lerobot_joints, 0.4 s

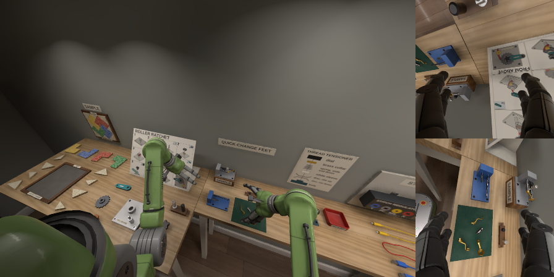R joints -7 -33 75 78 65 -114 40, 497 -27 120, 33 50 -80, 90 9 42, 126, tips 18 -74 147, 18 74 147, -18 74 147, -18 -74 147. L joints 23 -10 62 79 84 -149 -56, 530 300 155, 38 -22 -90, 29 95 -11, 126, tips 18 74 147, 18 -74 147, -18 -74 147, -18 74 147. Torso joints 762. Base. Camera 120 38 725, 77 26 -59, 32 -95 0
{"right_j1.pos": -6.6, "right_j2.pos": -32.9, "right_j3.pos": 74.6, "right_j4.pos": 77.6, "right_j5.pos": 65.0, "right_j6.pos": -113.9, "right_j7.pos": 40.0, "right_grip.pos": 100, "right_thumb_x.pos": 18.4, "right_thumb_y.pos": -73.9, "right_thumb_z.pos": 146.6, "right_index_x.pos": 18.4, "right_index_y.pos": 73.7, "right_index_z.pos": 146.7, "right_middle_x.pos": -18.4, "right_middle_y.pos": 73.7, "right_middle_z.pos": 146.7, "right_ring_x.pos": -18.4, "right_ring_y.pos": -73.7, "right_ring_z.pos": 146.7, "left_j1.pos": 23.2, "left_j2.pos": -9.5, "left_j3.pos": 62.5, "left_j4.pos": 78.6, "left_j5.pos": 83.5, "left_j6.pos": -149.4, "left_j7.pos": -55.6, "left_grip.pos": 100, "left_thumb_x.pos": 18.4, "left_thumb_y.pos": 74.0, "left_thumb_z.pos": 146.6, "left_index_x.pos": 18.4, "left_index_y.pos": -74.0, "left_index_z.pos": 146.6, "left_middle_x.pos": -18.4, "left_middle_y.pos": -74.0, "left_middle_z.pos": 146.6, "left_ring_x.pos": -18.4, "left_ring_y.pos": 74.1, "left_ring_z.pos": 146.5, "t1.pos": 762.0, "forward.pos": 0.0, "left.pos": 0.0, "turn_left.pos": 0.0}

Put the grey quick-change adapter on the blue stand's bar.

{"right_j1.pos": -7.0, "right_j2.pos": -32.4, "right_j3.pos": 74.4, "right_j4.pos": 77.2, "right_j5.pos": 64.7, "right_j6.pos": -113.7, "right_j7.pos": 40.1, "right_grip.pos": 100, "right_thumb_x.pos": 18.4, "right_thumb_y.pos": -73.8, "right_thumb_z.pos": 146.7, "right_index_x.pos": 18.4, "right_index_y.pos": 73.6, "right_index_z.pos": 146.7, "right_middle_x.pos": -18.4, "right_middle_y.pos": 73.6, "right_middle_z.pos": 146.7, "right_ring_x.pos": -18.4, "right_ring_y.pos": -73.6, "right_ring_z.pos": 146.7, "left_j1.pos": 23.4, "left_j2.pos": -8.9, "left_j3.pos": 61.9, "left_j4.pos": 78.2, "left_j5.pos": 83.4, "left_j6.pos": -149.2, "left_j7.pos": -56.0, "left_grip.pos": 100, "left_thumb_x.pos": 18.4, "left_thumb_y.pos": 74.0, "left_thumb_z.pos": 146.6, "left_index_x.pos": 18.4, "left_index_y.pos": -74.1, "left_index_z.pos": 146.5, "left_middle_x.pos": -18.4, "left_middle_y.pos": -74.1, "left_middle_z.pos": 146.5, "left_ring_x.pos": -18.4, "left_ring_y.pos": 74.1, "left_ring_z.pos": 146.5, "t1.pos": 762.0, "forward.pos": 1.3, "left.pos": 3.2, "turn_left.pos": 0.1}
